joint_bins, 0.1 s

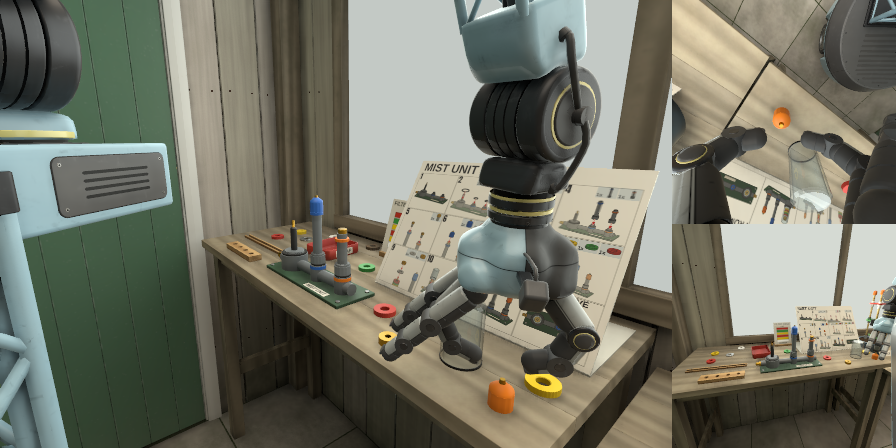R joints 97 45 22 120 -32 19 -137, 194 -537 57, 9 0 -100, 5 100 0, 41, tips 0 -33 158, 30 125 157, 0 31 160, -30 124 157. Torso joints 544. Camera -216 -461 312, 93 28 -23, 28 -96 -1

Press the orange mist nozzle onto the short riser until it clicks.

127 130 126 127 127 126 128 68 128 128 128 128 128 128 128 128 128 128 128 128 128
